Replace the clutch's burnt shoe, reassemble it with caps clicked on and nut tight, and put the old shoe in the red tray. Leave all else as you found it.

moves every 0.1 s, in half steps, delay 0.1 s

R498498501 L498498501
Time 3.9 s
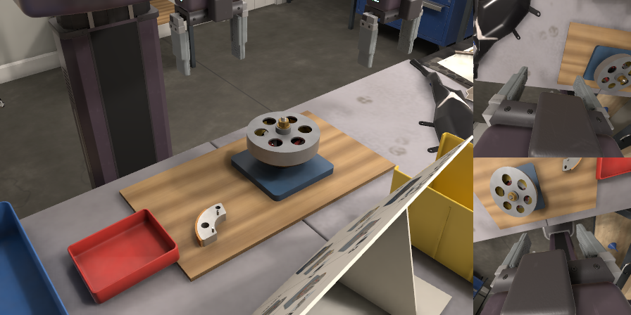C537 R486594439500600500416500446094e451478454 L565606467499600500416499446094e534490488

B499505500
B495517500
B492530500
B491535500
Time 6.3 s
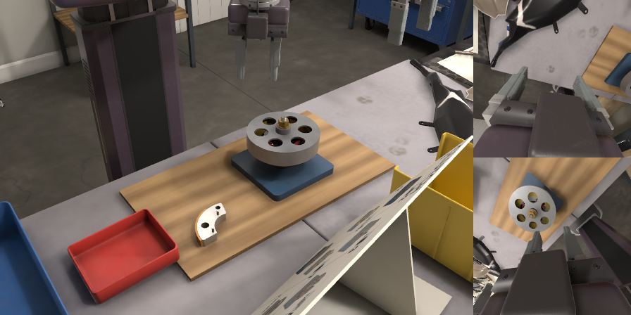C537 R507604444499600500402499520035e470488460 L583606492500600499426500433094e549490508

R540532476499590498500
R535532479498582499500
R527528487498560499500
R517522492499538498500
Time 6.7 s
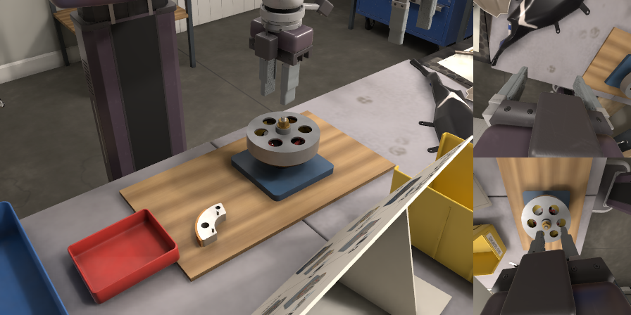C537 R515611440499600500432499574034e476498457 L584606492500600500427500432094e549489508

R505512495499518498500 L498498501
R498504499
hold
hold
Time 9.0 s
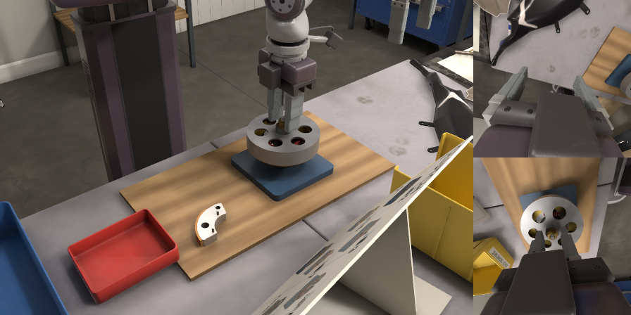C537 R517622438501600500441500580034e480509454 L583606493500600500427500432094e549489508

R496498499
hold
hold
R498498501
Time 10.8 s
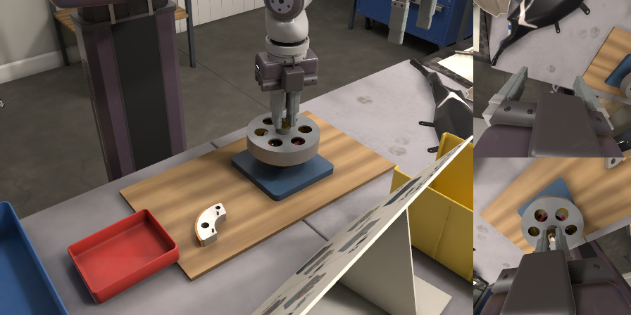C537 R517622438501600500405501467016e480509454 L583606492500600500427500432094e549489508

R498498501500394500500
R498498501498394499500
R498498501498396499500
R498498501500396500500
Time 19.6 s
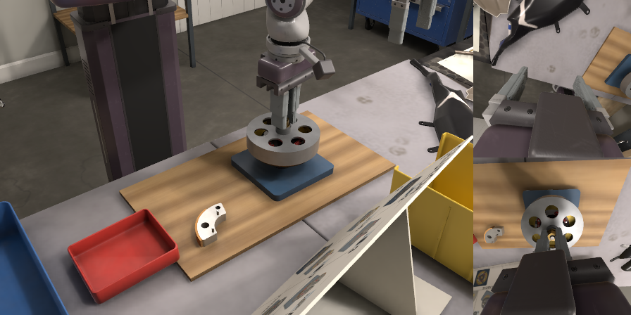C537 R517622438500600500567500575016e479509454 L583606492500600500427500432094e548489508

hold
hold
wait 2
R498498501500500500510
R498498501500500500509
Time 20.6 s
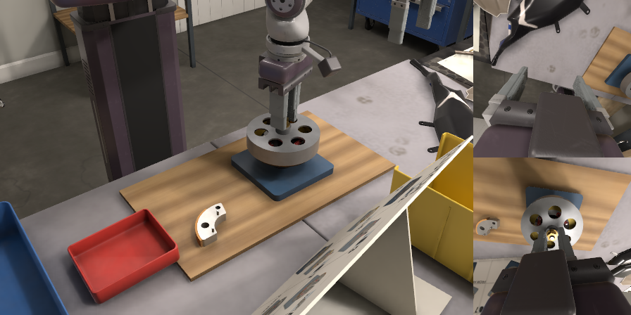C537 R517622438500600500559500581025e479509455 L583606493500600500427500432094e548489508

R498498501500562500500
R498498501500588500500
R498498501500602500500
R496498499500608500500
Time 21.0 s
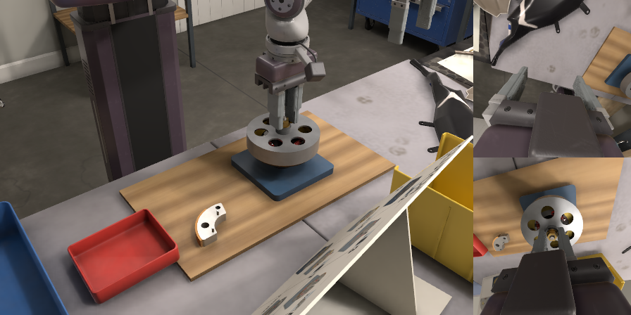C537 R517622438501600500587499549025e479509454 L583606493500600500427500432094e548489508

R498498499500610500500
R498498499500610500500
R498498501500610500500
R498498501501608498500
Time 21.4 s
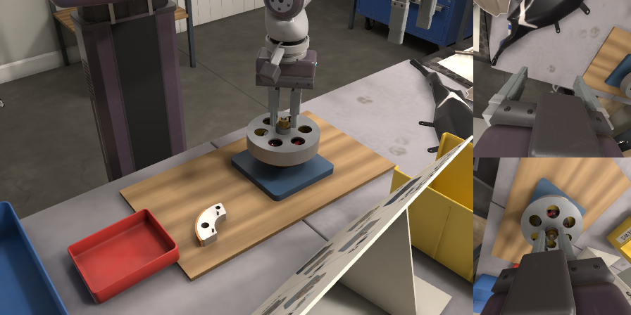C537 R517622438501600500596499472025e479509454 L583606492500600500427500432094e548489508

R498498501501610498500
R498498501502610501500
R498498501502608501500
R498500499500608500500
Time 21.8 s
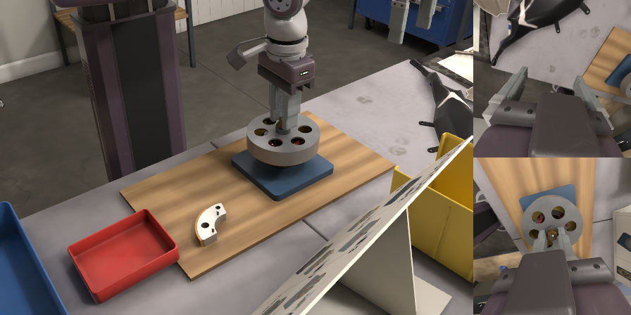C537 R517622438502600500546499411025e479509455 L583606493500600500427500432094e548489508

R496500499500610500500
R496498501501610498500
R498498501501610498500
R498498501502610501500
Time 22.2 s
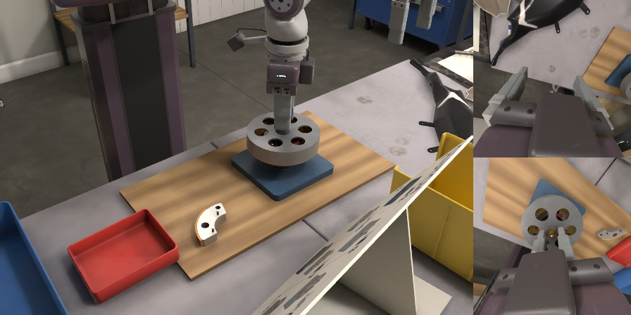C537 R517622438502600499468500405025e479509455 L583606493500600500427500432094e548489508

R498498499502608501500
R498498499501608498500
R498498501501610498500
R498498501500610500500e507496498 Le498502499
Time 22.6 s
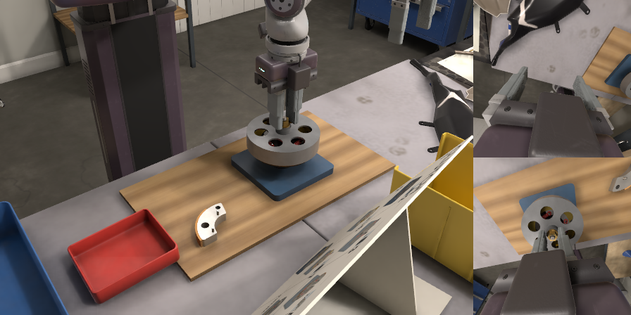C537 R517622438501600499410501457025e479509455 L583606492500600500427500432094e548489508

R498498501500610500500
R498498501501610498500
R498498499501608498500
R496498499500608500500
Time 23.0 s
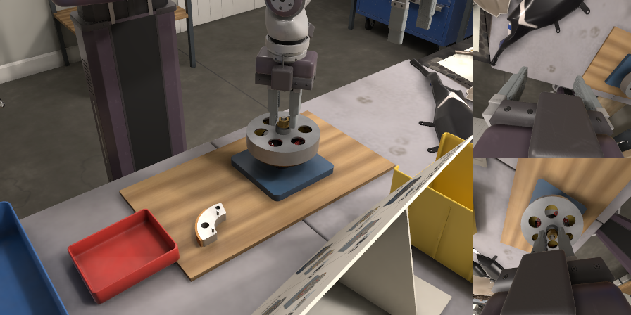C537 R517622438501600499407501536025e480508455 L583606493500600500427500432094e548490509

R496498501502598501500
R498498501501576498500
R498498501501548498475
R498498501500522500500
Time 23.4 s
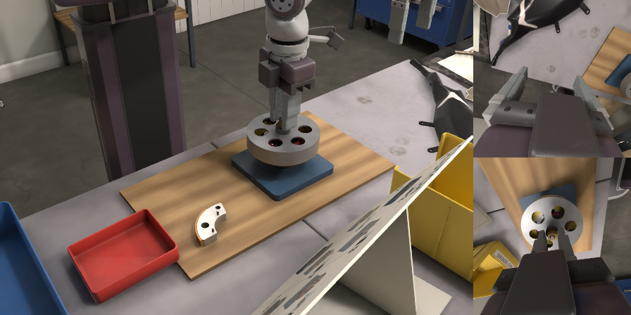C537 R517622438501600500451501587025e480508454 L583606493500600500427500432094e548490509

hold
hold
R498498501500486500500
R498498501500466500500
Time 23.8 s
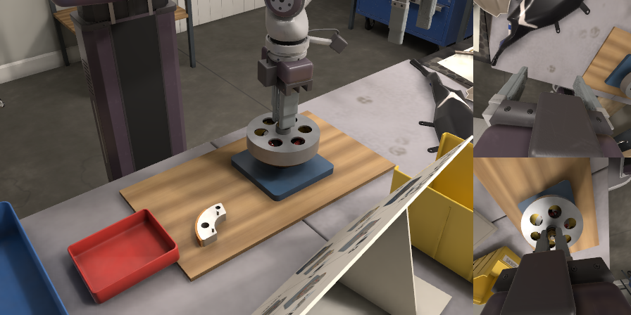C537 R517622438501600500460500592016e480508454 L583606492500600500427500432094e548490509

R498498501500438500500
R498498501500412500500
R498498501500396500500
R498498501500392500500
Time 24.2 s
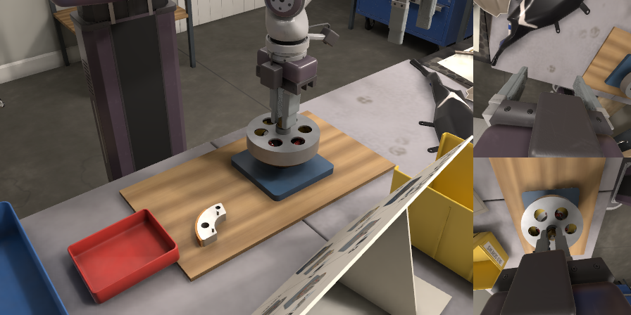C537 R517622438501600500426501567016e480508454 L583606492500600500427500432094e548490509

R498498501500392500500
R498498501498392499500
R498498501498390499500
R498498501500390500500
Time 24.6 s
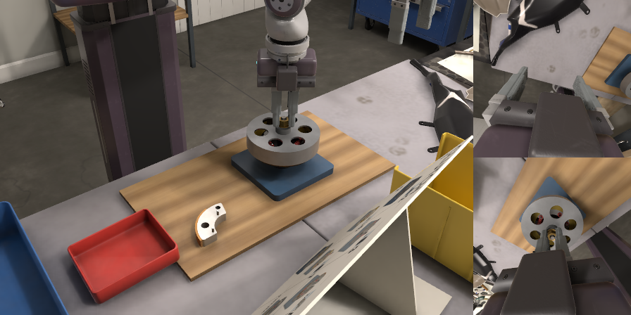C537 R517622438501600499400501494016e480508455 L583606492500600500427500432094e548490509

R498498501500390500500
R498498501500390500500
R498498501500390500500
R498498501498392499500
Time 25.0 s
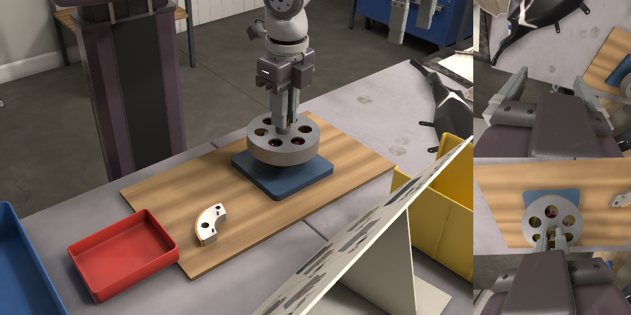C537 R517622438501600500436501423016e479508454 L583606492500600500427500432094e548490509

R498498501498390499500
R498498501498390499500
R498498501498390499500
R498498501498392499500
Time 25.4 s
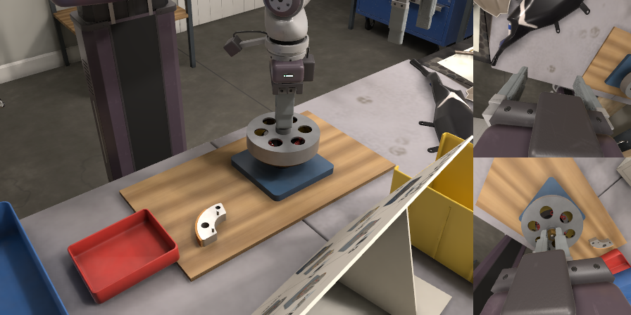C537 R517622438502600500511500401016e479508454 L583606492500600500427500432094e548490509

R498498501498392499500
R498498499498390499500
R498498499498390499500
R498498499498390499500
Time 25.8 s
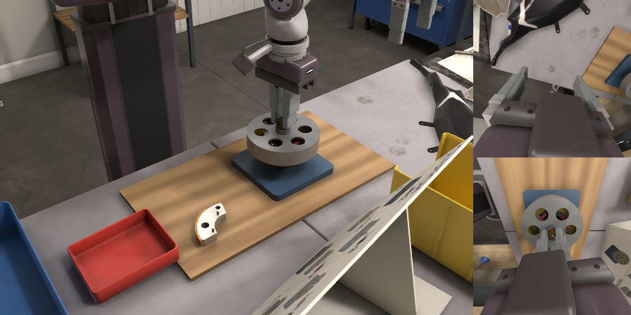C537 R517622438501600500579499439016e479508454 L583606492500600500427500432094e548490509

R498498499498390499500
R498498499498390499500
R498498499498392499500
R498498499498390499500
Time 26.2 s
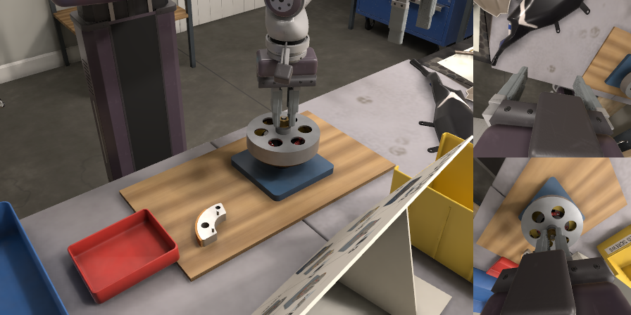C537 R517622438501600500599499514016e479508454 L583606493500600500427500432094e548490509

R498498499498402499500
R498498499499424498500
R498498499499452498500
hold
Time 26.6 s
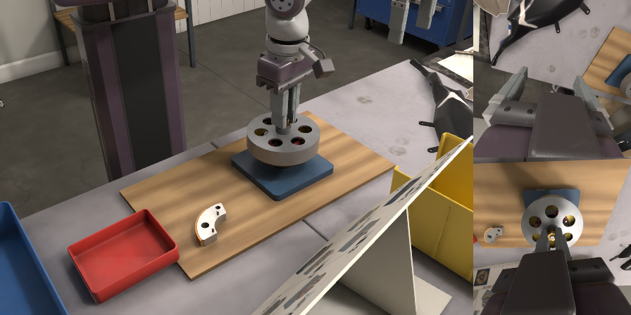C537 R517622438501600500567499575016e479508454 L583606493500600500427500432094e548490509

R498498501500496500500
hold
hold
R498498499500500500510
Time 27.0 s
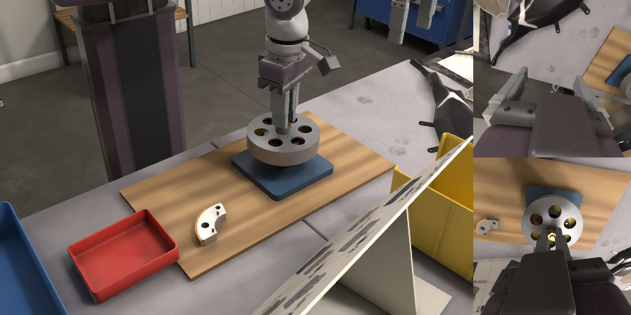C537 R517622438501600500559499580016e479508455 L583606492500600500427500432094e548490509

R498498499500500500509
hold
hold
R498498501500512500500
R498498501500532500500
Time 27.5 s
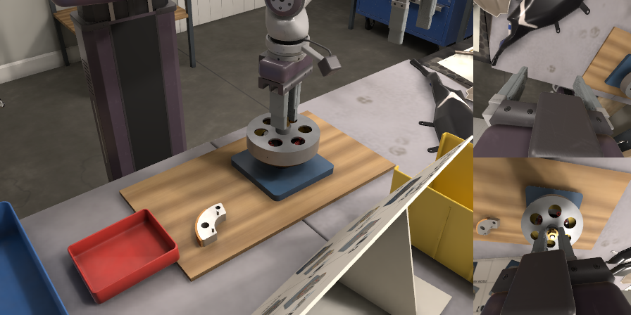C537 R517622438501600500559500580025e479508454 L583606493500600500427500432094e548490509

R498498501500560500500
R496498501500588500500
R498498501501604498500
R498498499501610498500
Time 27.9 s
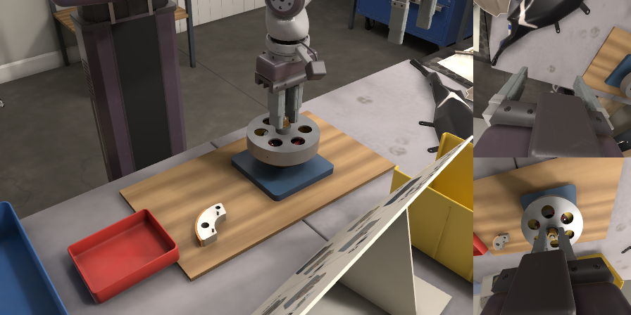C537 R517622438501600500587499550025e479508455 L583606493500600500427500432094e548490509

R498498499500610500500
R498500501500610500500
R498500501500608500500
R496498501500608500500
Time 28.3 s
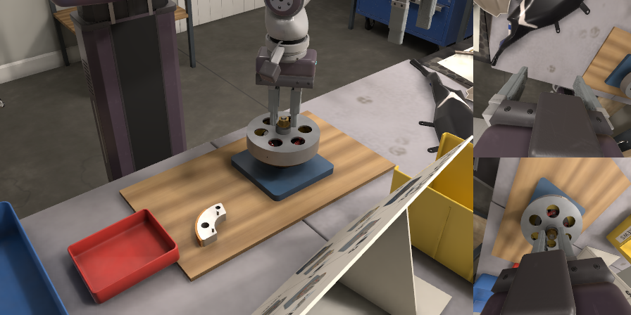C537 R517622438501600500596499472025e479508455 L583606493500600500427500432094e548490509

R496498501500610500500
R498498501502610501500
R498498499502610499500
R498498499501610498500
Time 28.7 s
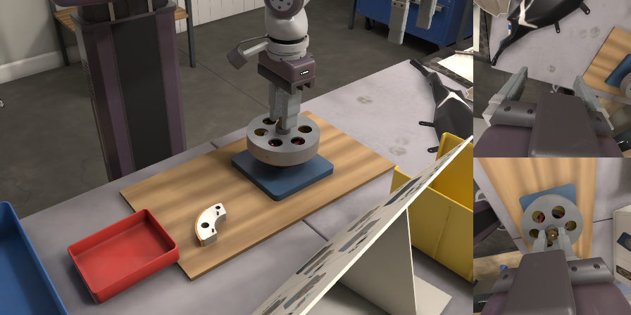C537 R517622438501600500546499411025e479508455 L583606493500600500427500432094e548490509

R498498501500610500500
R498498501500608500500
R498498501500608500500
R496498501502610499500
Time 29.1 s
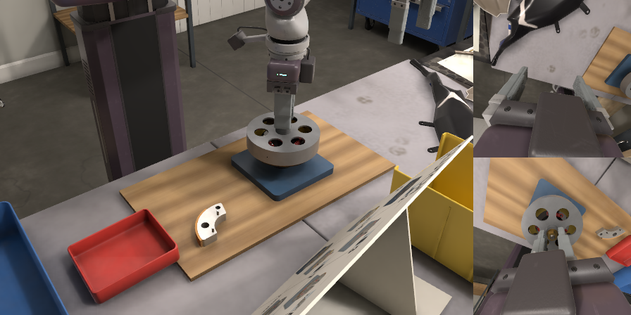C537 R517622438501600499468500405025e479508455 L583606493500600500427500432094e548490509

R496500501502610499500
R498500499500610500500
R498498499500610500500
R498496501501610498500
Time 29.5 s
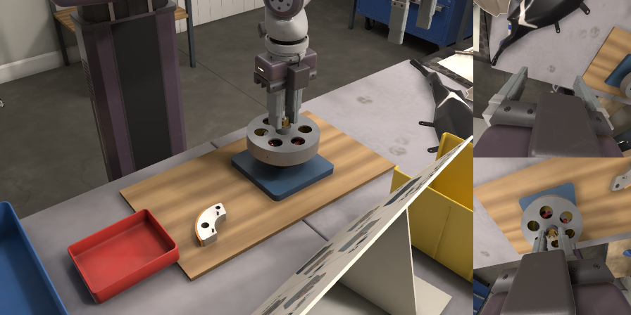C537 R517622438501600500409501458025e479509455 L583606492500600500427500432094e548490509

R498498501501608498500
R498498501500608500500
R498498501500610500500
R498498499501610498500
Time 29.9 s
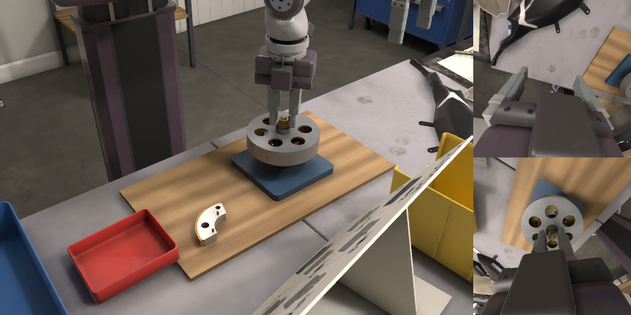C537 R517622438501600499407501536025e479509455 L583606493500600500427500432094e548490509

R498498499501598498500
R498498501500576500500
R498498501500548500500
hold
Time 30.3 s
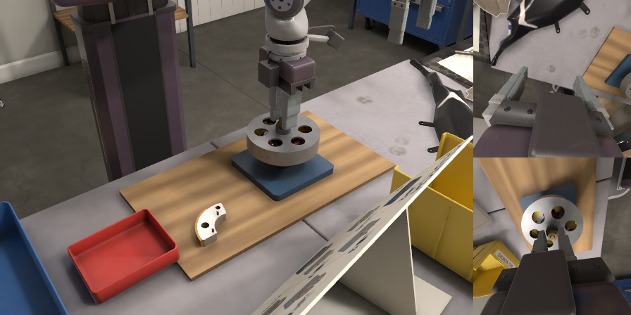C537 R517622438501600500452501588025e479509455 L583606492500600500427500432094e548490509

R498498499500504500500
hold
R498498501500500500475
hold
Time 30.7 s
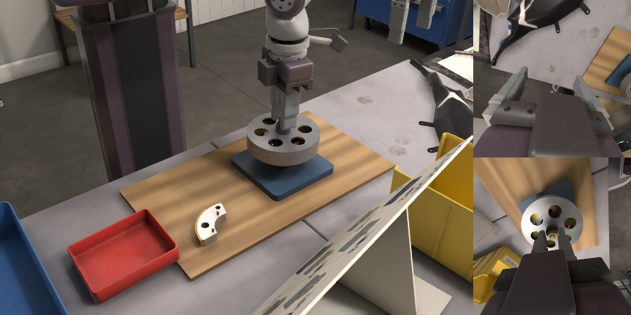C537 R517622438501600500460501592025e479509455 L583606493500600500427500432094e548490509

hold
hold
R498498499501488498500
R498498499501466498500
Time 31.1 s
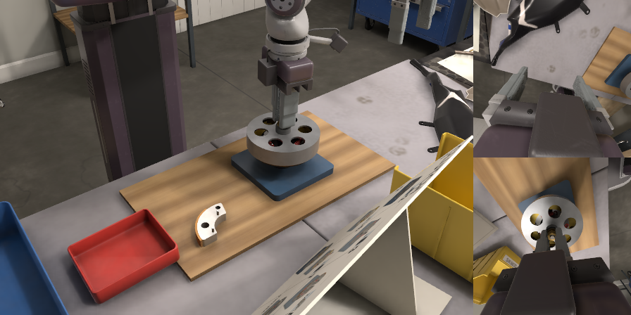C537 R517622438501600500460501592016e479509455 L583606492500600500427500432094e548490509

R498498499500438500500
R498498501498412499500
R498498501498398499500
R498498499500392500500
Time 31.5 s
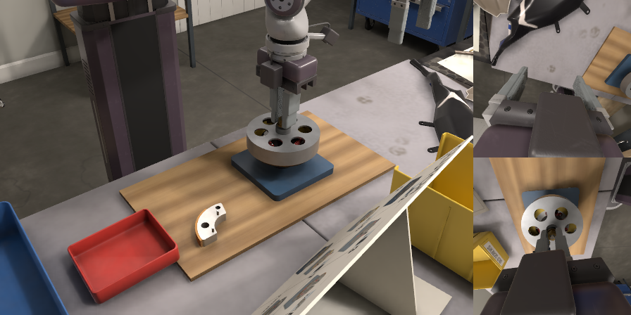C537 R517622438501600500426501567016e479509455 L583606493500600500427500432094e548490509

R498498499500390500500
R498498499498390499500
R498498499498390499500
R498498499500390500500
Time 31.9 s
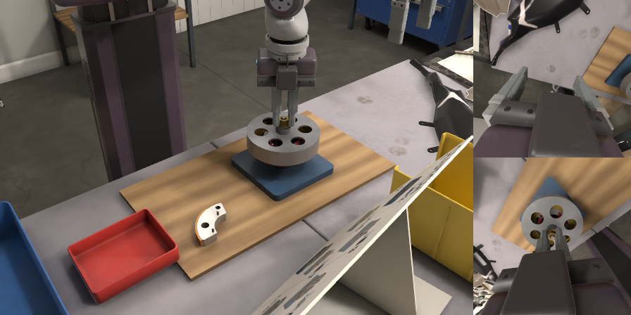C537 R517622438501600500400501494016e479509455 L583606493500600500427500432094e548490509

R498498499500390500500
R498498499498392499500
R498498499498390499500
R498498499498390499500
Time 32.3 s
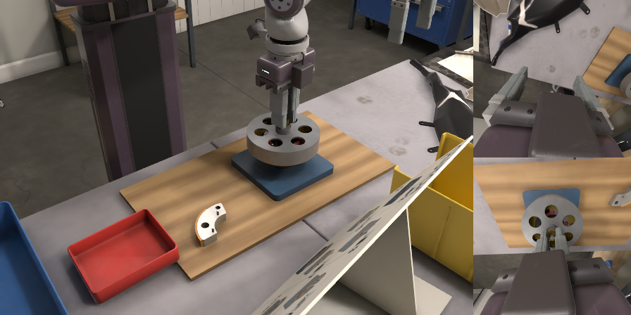C537 R517622438501600500435501424016e479509455 L583606493500600500427500432094e548490509

R498498499498390499500
R498498499498390499500
R498498499498390499500
R498498499498392499500
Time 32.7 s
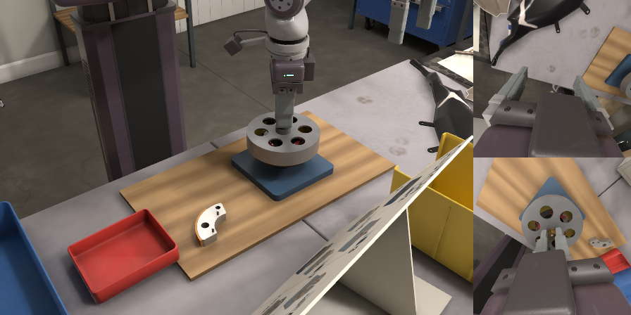C537 R517622438501600500511500401016e479509455 L583606493500600500427500432094e548490509

R498498501498392499500
R498498501498390499500
R498498501498390499500
R498498501498390499500
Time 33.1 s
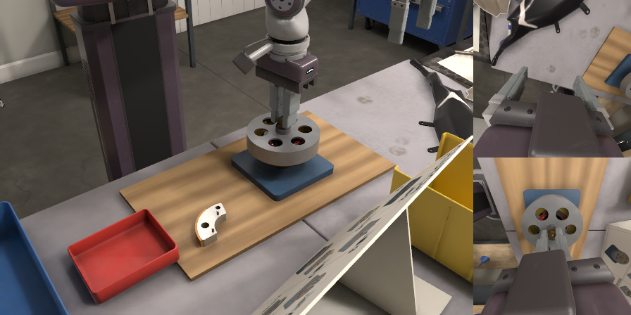C537 R517622438501600500579500439016e479509455 L583606492500600500427500432094e548490509

R498498499498392499500
R498498499498392499500
R498498499500390500500
R498498501500390500500
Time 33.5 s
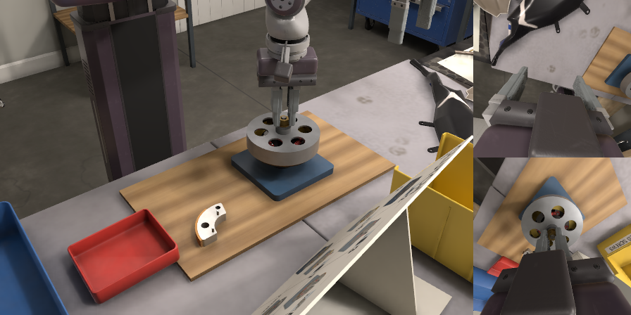C537 R517621438501600500599499514016e479509455 L583606493500600500427500432094e548490509

R498498501499402498500
R498498501500424500500
R498498501500452500500
R498498501500478500500
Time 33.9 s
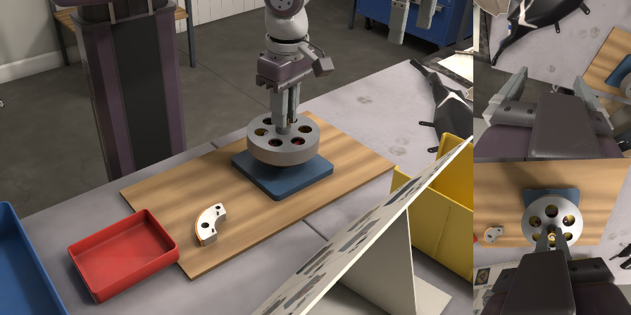C537 R517621438501600500567500575016e479509455 L583606492500600500427500432094e548490509

hold
hold
R498498501500502500510
R498498501500500500509
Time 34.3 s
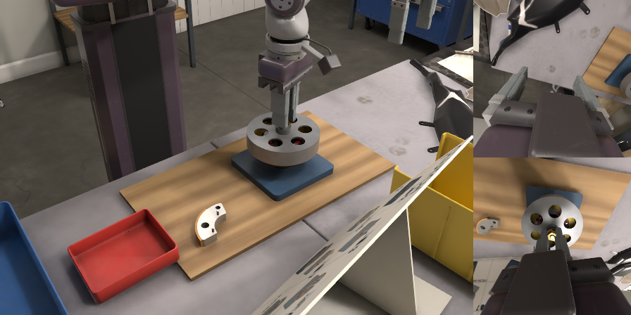C537 R517621438501600500559500581016e479509455 L583606492500600500427500432094e548490509

hold
hold
R498498499501504498500
R498498499501524498500
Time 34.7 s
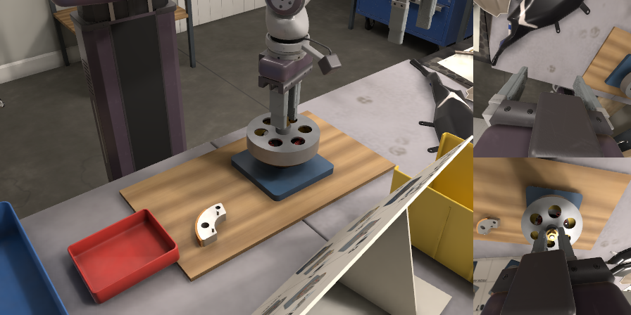C537 R517621438501600500559500581025e479509455 L583606493500600500427500432094e548490509

R496498499500548500500
R496498501500576500500
R498498501500596500500
R498498501500606500500
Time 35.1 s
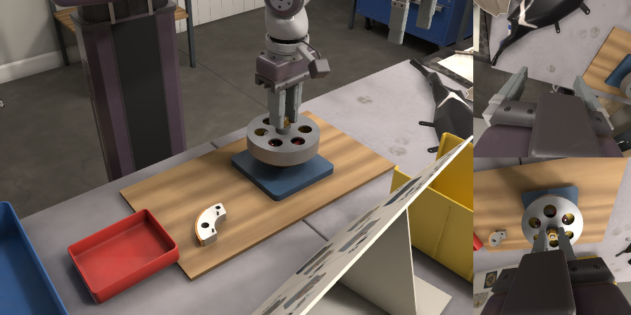C537 R517621438501600500582499557025e479508455 L583606493500600500427500432094e548490509

R498498499500610500500
R498498499500610500500
R498498501501610498500
R498498501501610498500
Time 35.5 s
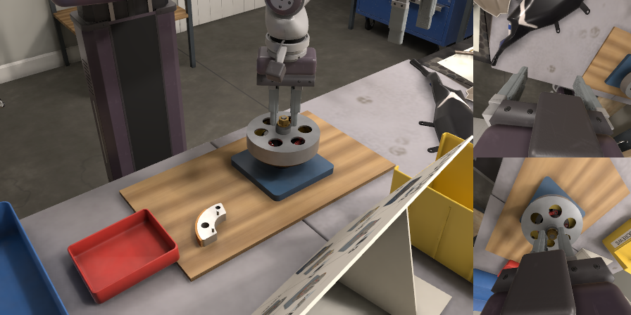C537 R517621438501600500598499482025e479509455 L583606493500600500427500432094e548490509

R498498501500608500500
R498500499502608501500
R498500501502610501500
R498498501500610500500
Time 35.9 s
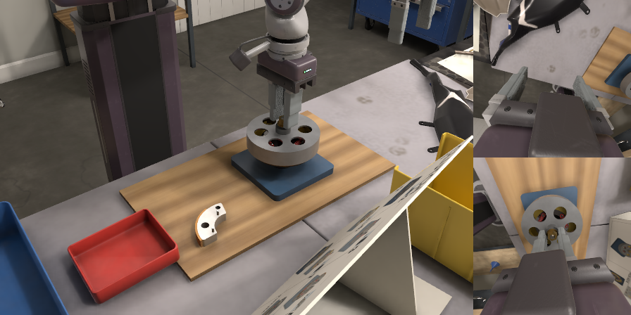C537 R517621438501600500555499417025e479509455 L583606493500600500427500432094e548490509

R498498501500610500500
R496498499501610498500
R496498499501608498500
R498498501500608500500
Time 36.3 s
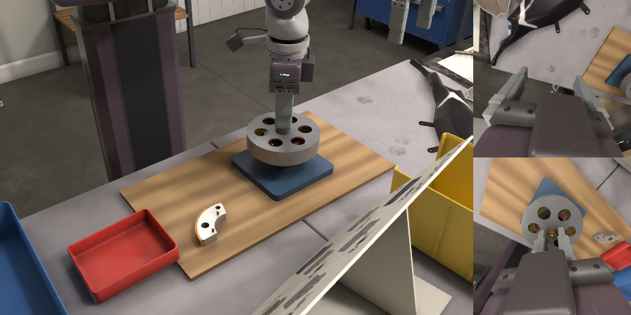C537 R517622438501600500477500403025e479509455 L583606493500600500427500432094e548490509

R498498501502610501500
R498498501501610498500
R498498499501610498500
R498498501500608500500
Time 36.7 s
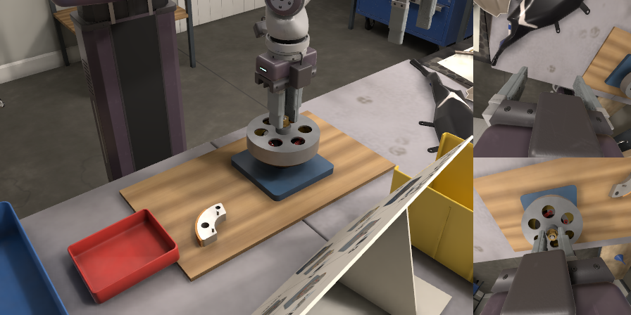C537 R517621438501600500414501449025e478509455 L583606493500600500427500432094e548490509

R498498501500608500500
R498498501501610498500
R498498499501610498500
R496498499501610498500
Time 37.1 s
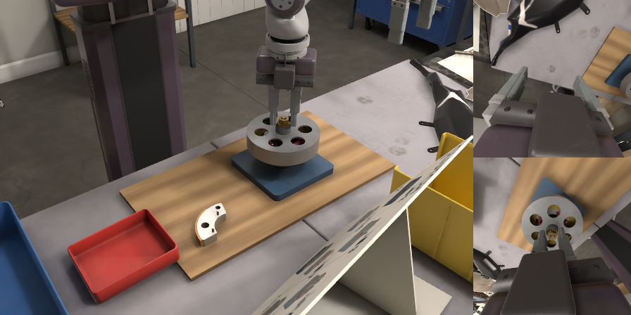C537 R517621438501600499404501526025e479509455 L583606493500600500427500432094e548490509

R498498501500604500500
R498498501500586500500
R498500501500564500475
R498498499501534498500
